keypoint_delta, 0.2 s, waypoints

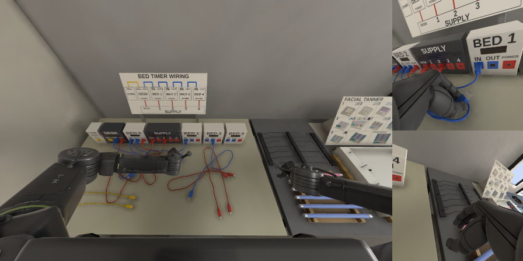R 379 572 229, -10 99 10, 71 0 71, 27, tips 13 19 104, 17 59 105, 3 59 105, -11 59 102, -23 62 91. L -90 658 358, 32 92 23, 60 0 -80, 9, tips 15 -29 104, 13 -51 106, 3 -50 105, -11 -43 101, -23 -44 92. Base. Head 0 50. Camera 705, 0 77 64, 100 0 0

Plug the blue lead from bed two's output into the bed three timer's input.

R499500500497500497503500504t500500500i500501500m500500500r500500500l500499500 L503500502487503511496503495t502471486i504521492m501508497r500501500l500499500 B500500500 E500500
